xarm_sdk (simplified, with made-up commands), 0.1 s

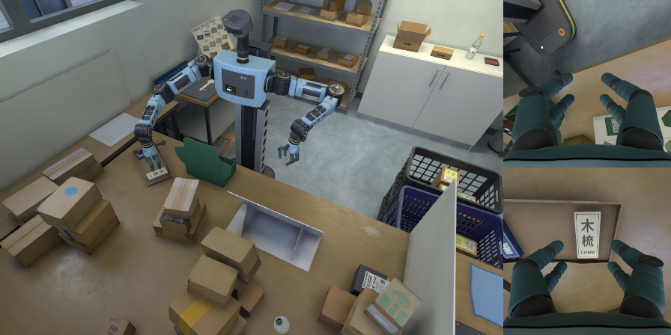R 594 -281 95, 0 0 -100, 56 83 0, 65, tips 19 -40 131, 19 41 131, -19 40 131, -19 -40 131. L 327 376 159, 0 -18 -98, 49 86 -16, 39, tips 18 27 131, 19 -28 131, -19 -28 131, -19 28 131. Base. Camera 1391 591 1186, -65 -25 -72, -39 92 3
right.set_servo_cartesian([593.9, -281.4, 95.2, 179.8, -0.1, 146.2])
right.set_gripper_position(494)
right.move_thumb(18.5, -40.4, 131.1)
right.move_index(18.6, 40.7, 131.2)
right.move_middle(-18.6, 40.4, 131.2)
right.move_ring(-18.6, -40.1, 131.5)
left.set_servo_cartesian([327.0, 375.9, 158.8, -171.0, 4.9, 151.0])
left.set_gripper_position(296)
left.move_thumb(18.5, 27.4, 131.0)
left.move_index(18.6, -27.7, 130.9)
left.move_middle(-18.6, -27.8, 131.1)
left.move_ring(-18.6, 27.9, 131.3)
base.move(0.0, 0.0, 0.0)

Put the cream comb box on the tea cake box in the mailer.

right.set_servo_cartesian([594.6, -280.0, 39.6, 179.8, 0.0, 146.3])
right.set_gripper_position(424)
right.move_thumb(18.5, -35.4, 131.1)
right.move_index(18.6, 33.7, 131.2)
right.move_middle(-18.6, 33.4, 131.2)
right.move_ring(-18.6, -33.1, 131.5)
left.set_servo_cartesian([327.0, 375.6, 159.0, -171.0, 4.9, 151.0])
left.set_gripper_position(299)
left.move_thumb(18.5, 27.5, 131.0)
left.move_index(18.6, -27.6, 131.0)
left.move_middle(-18.6, -28.3, 131.1)
left.move_ring(-18.6, 28.8, 131.1)
